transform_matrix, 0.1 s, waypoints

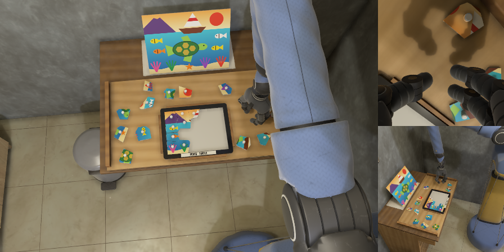R -1 -696 78, 0 1 -100, -60 80 0, 22, tips 0 -23 177, 15 22 179, -15 21 178. Base. Camera 322 -210 1348, -5 -35 -94, -99 14 0
matrix: -0.803 -0.597 0.002 -0.001 -0.597 0.803 0.006 -0.696 -0.005 0.003 -1.000 0.078; gripper: 0.022; thumb: 0.000 -0.023 0.177; index: 0.015 0.022 0.179; middle: -0.015 0.021 0.178
base: 0.000 0.000 0.000

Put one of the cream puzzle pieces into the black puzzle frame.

matrix: -0.907 -0.421 0.002 -0.035 -0.421 0.907 0.003 -0.707 -0.003 0.002 -1.000 0.078
